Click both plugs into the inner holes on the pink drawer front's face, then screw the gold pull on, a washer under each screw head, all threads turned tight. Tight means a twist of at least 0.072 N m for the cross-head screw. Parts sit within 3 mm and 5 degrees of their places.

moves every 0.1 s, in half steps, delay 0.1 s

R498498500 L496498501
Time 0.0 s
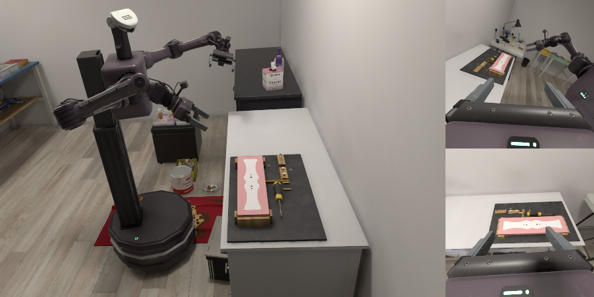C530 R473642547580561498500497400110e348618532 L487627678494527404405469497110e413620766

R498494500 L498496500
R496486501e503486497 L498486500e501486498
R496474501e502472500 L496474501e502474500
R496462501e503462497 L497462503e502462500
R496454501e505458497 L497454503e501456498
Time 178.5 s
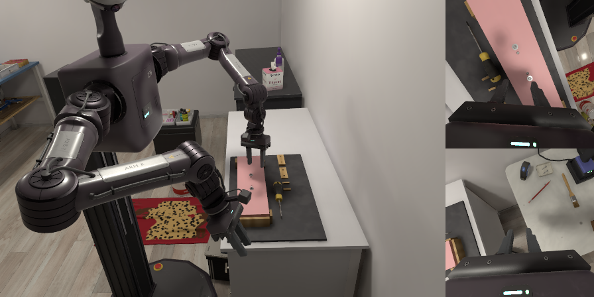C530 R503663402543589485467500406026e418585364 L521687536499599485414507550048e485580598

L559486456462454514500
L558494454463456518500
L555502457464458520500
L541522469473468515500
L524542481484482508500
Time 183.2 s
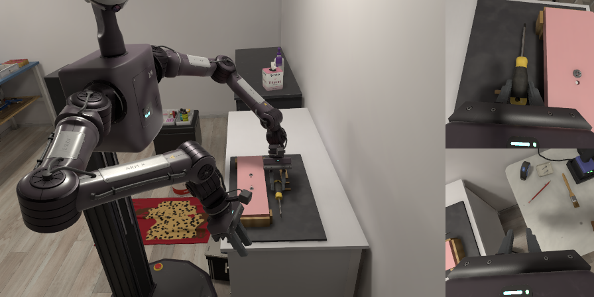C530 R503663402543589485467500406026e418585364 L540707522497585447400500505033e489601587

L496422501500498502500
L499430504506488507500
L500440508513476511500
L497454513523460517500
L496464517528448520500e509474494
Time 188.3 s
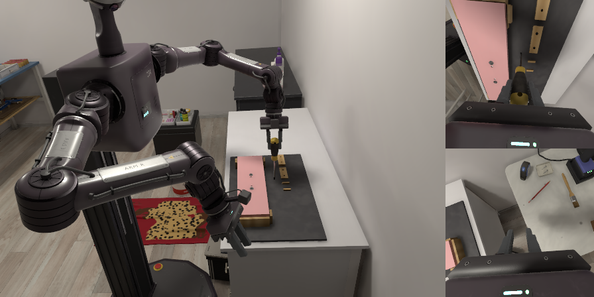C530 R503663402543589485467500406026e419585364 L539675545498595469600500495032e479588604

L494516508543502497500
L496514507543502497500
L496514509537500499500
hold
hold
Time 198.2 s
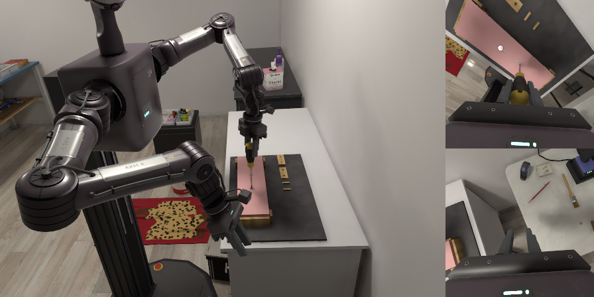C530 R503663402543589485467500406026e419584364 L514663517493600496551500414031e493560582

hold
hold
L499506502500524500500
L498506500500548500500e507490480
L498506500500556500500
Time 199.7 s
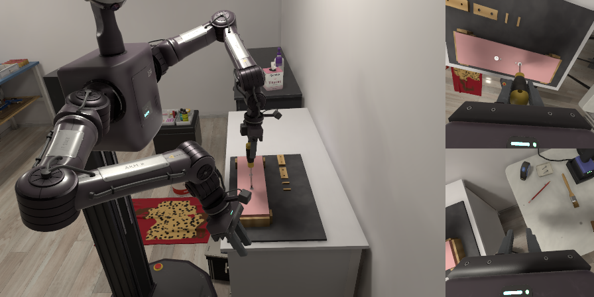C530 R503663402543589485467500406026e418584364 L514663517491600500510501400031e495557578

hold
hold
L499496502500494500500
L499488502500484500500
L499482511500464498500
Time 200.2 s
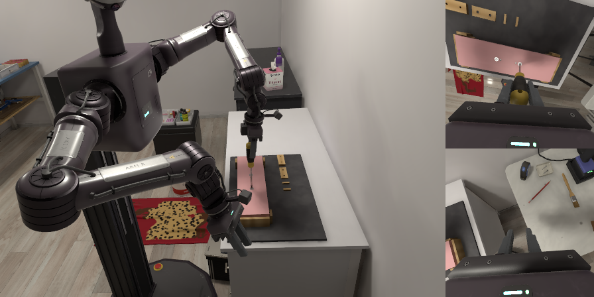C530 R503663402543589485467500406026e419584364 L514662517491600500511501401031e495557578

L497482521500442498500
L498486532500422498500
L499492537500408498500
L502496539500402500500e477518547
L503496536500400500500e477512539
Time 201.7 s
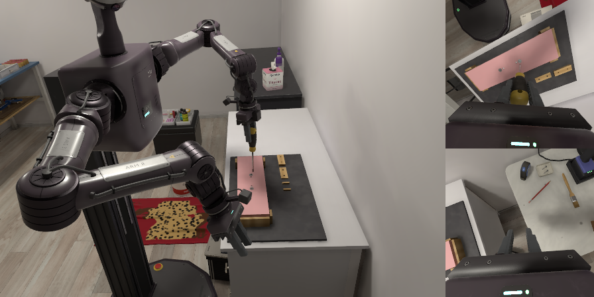C530 R503663402543589485467500406026e419585364 L515660541507600497545500589031e478568605

L498502500500442500500
hold
L498498500500496500500
hold
hold
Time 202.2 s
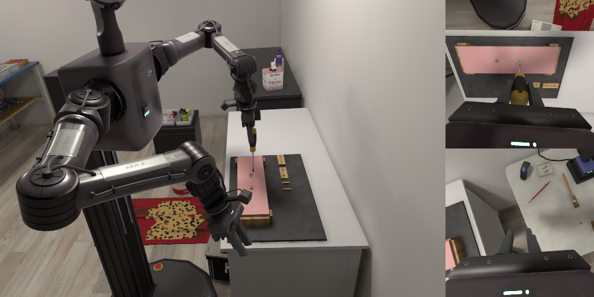C530 R503663402543589485467500406026e419584364 L516660541507600500511500599031e479569604

hold
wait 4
L488502501500500498500
L478508502
L482510503
L492508502
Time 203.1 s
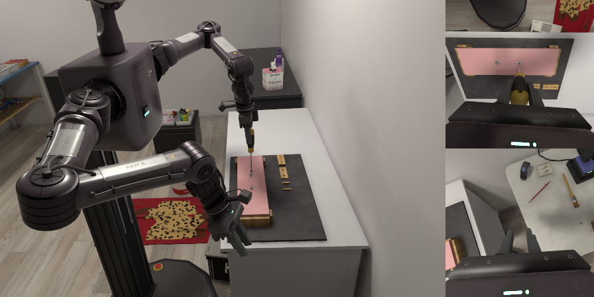C530 R503663402543589485467500406026e419584364 L513661541508600500511500599031e478569605

L498510500
L498512500
hold
hold
hold
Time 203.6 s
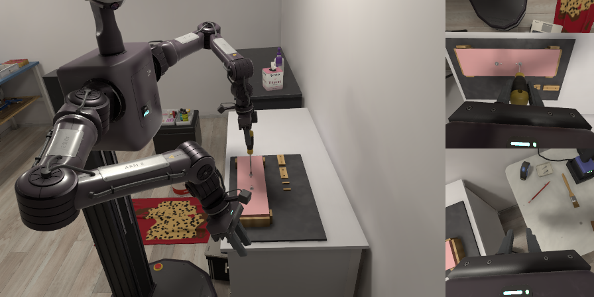C530 R503663402543589485467500406026e419584364 L513663541508600499511500599031e478570605

L497508503500530500500
L497508505500558500500e493496506
L497508505500568500500e493494506
L497508505500570502500e495498505
L499508504500570502500e497498503
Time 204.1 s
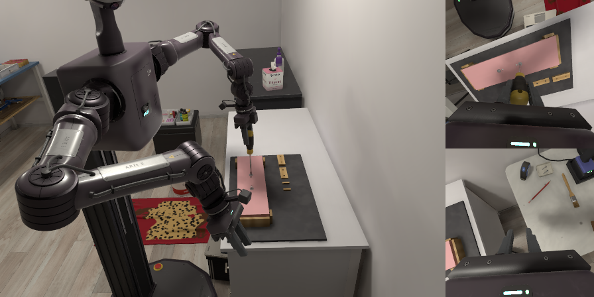C530 R503663402543589485467500406026e419584364 L513663541508600496550499587031e477569606

L499508504500570502500
L497508505500570500500
L497508505500570500500
L497508505500570500500
L499508504500570500500e508496492
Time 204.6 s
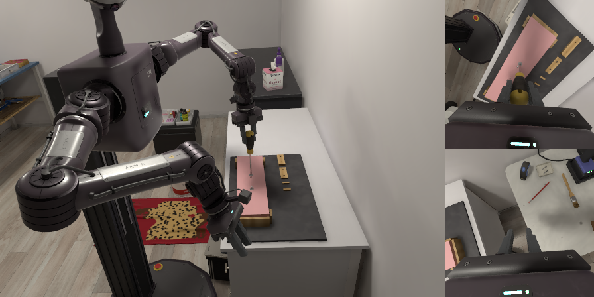C530 R503663402543589485467500406026e419585364 L513663542503600492592500539031e475569607

L499508502500570500500e510490489
L499508502500570500500
L499508502500570500500
L499508502500570500500
L499508502500570500500
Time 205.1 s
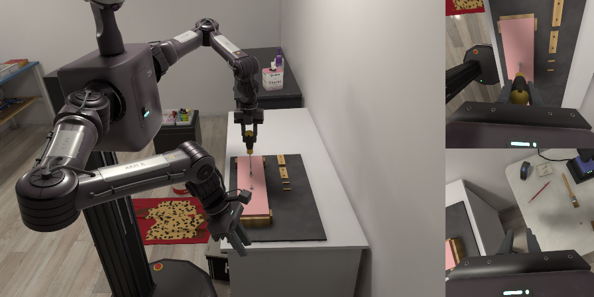C530 R503663402543589485467500406026e419585364 L514663542498600492595500468031e477567605

L499508502500570500500e517486479
L499508502500570500500e517486479
L498508500502566500500
L497508503502542500500
hold
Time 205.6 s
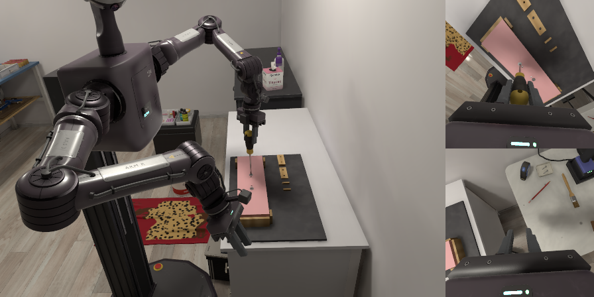C530 R503663402543589485467500406026e419584364 L514663542494600495564500424031e480564602

hold
hold
L497508503500524500500
L499508502500548500500
L499508502502556501500
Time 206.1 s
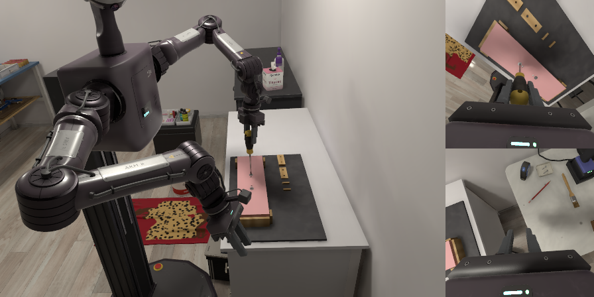C530 R503663402543589485467500406026e419584364 L514663542493600495553499415031e480564601

L498508500502556500500
L497508503500556500500e513488480
L499498502500480500500e500500500
hold
hold
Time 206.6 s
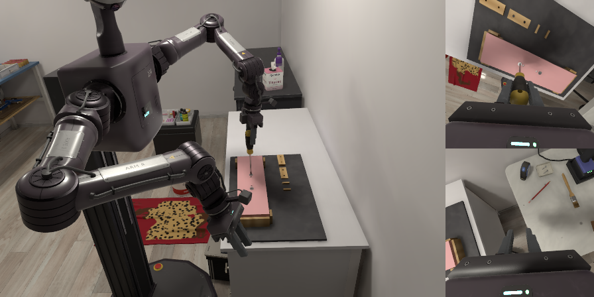C530 R503663402543589485467500406026e419584364 L515662541492600497537500407031e482562599

hold
L498500500500502500500
L498502500500514500500
L498504500500538500500
L498506500500544500500
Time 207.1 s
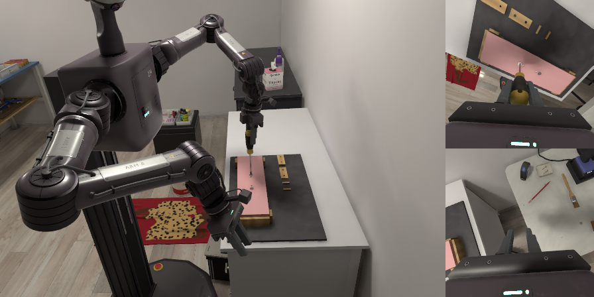C530 R503663402543589485467500406026e419584364 L515663541492600497530500405031e482563599

L498506500500526500500
hold
hold
L498506500500524500500
L498508500500548500500
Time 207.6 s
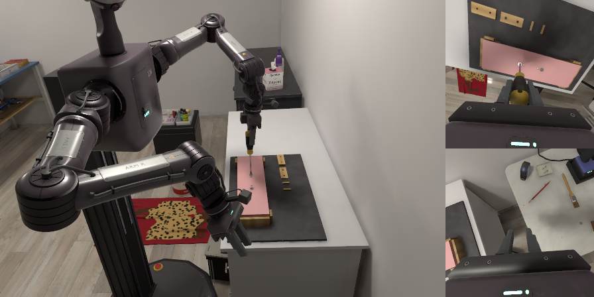C530 R503663402543589485467500406026e419584364 L515663541491600499511500401031e483562598

L498508499500556500500
L496508499500556500500
L496508501500556500500e509508494
L496508501498556500500e506512499
L496508501498556500500e506500492
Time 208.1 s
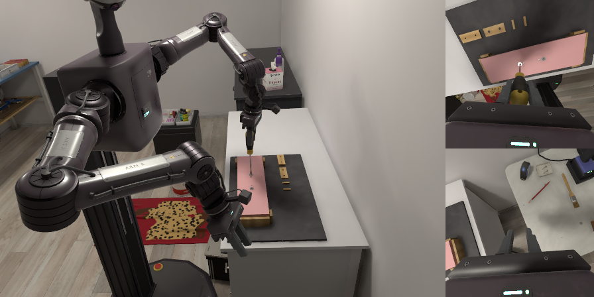C530 R503663402543589485467500406026e419584364 L515663540492600504461500408031e486561595

L496508501498556500500e507490486
L496508499498556500500e506494490
L494508500500556500500e506496490
L494508501498556500500e503496495
L494510501498556500500
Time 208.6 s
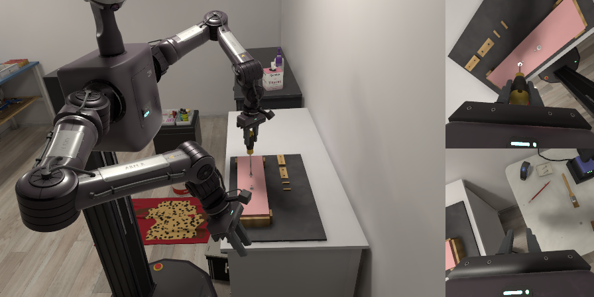C530 R503663402543589485467500406026e419585364 L514663540495600507420500440031e487559592

L494510501498558500500e504510499
L494510501498554500500e502514501
L497510503498534500500e502508500
L497510503e502508500
hold
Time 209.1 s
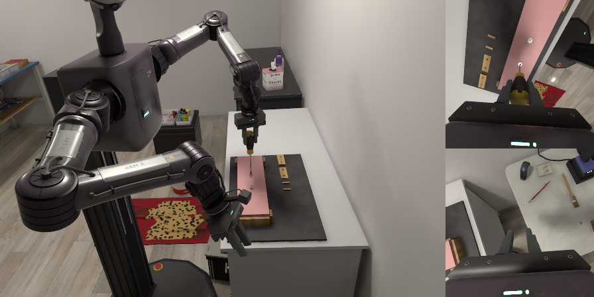C530 R503663402543589485467500406026e419584364 L514663540498600509403500476031e487559592

hold
L495510503498526500500
L494510501498548500500
L494510501499556502500
L495510503499558502500e499506504
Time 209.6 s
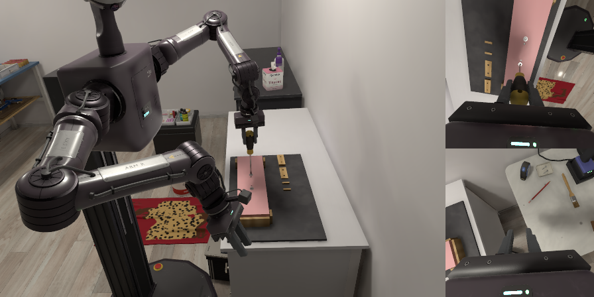C530 R503663402543589485467500406026e419585364 L514663540500600509400500497031e486559593

L493510504499558502500e498514509
L500500502500480500500e504498493
hold
hold
hold
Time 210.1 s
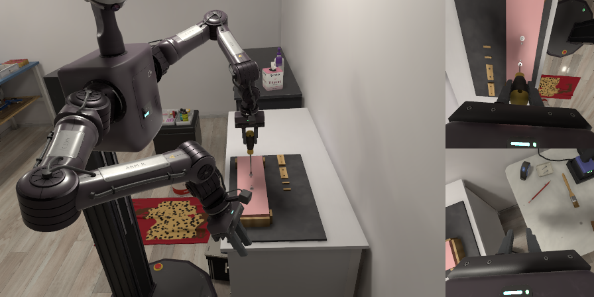C530 R503663402543589485467500406026e419585364 L514663540500600509400499504031e486558592

hold
L496504501500528498500
L496506501500550500500
L496508501500538500500e501510504
hold
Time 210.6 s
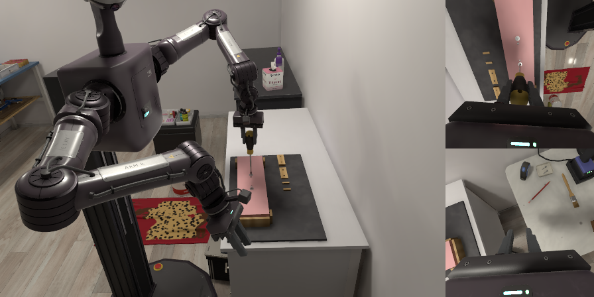C530 R503663402543589485467500406026e419584364 L514663540502600509403500525031e486558593

hold
hold
L499492502500494498500
L499476502500482498500
L500452500500458498500
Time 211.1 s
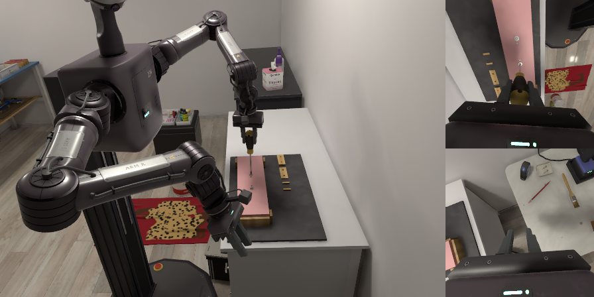C530 R503663402543589485467500406026e419585364 L514662540503600509403500523031e486559593

L502440493498444500500
L521452468484458502500
L540472440468478504500
L552500422457498503500
L558522413452510500500e514530497
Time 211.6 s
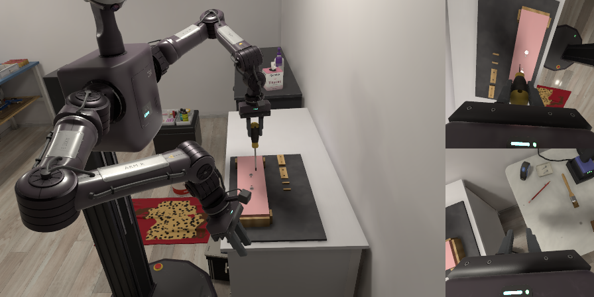C530 R503663402543589485467500406026e418585364 L520651530499600493400498490031e484558595

L558534413452512498500
L555542416451512496500
L548556423455512495500
L541568436463510493500
L526572458476506496500
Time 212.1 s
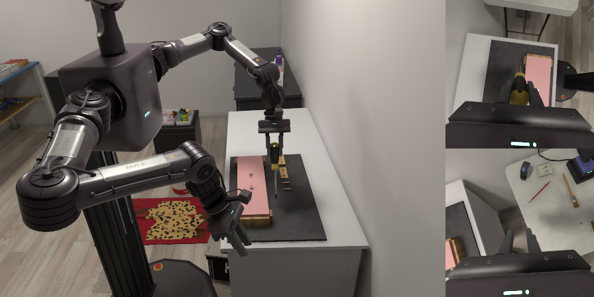C530 R503663402543589485467500406026e418584364 L536663508498588453400499502031e489569593

L510570483
L500570500
L497572511
L499566527500500498500
L501558543
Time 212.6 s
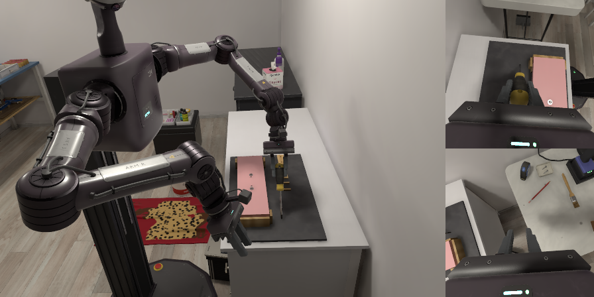C530 R503663402543589485467500406026e418584364 L539682506498585447400500503031e493581588

L499504496
L500502498500500500500
hold
hold
hold
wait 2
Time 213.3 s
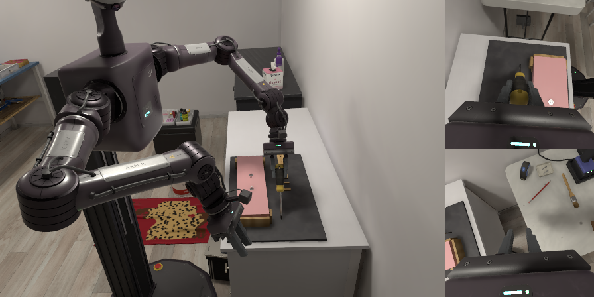C530 R503663402543589485467500406026e418584364 L539682506498585447400500504031e493582588

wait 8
L499506511
L499516521
L500526531
L500536539506500500500
L500546541
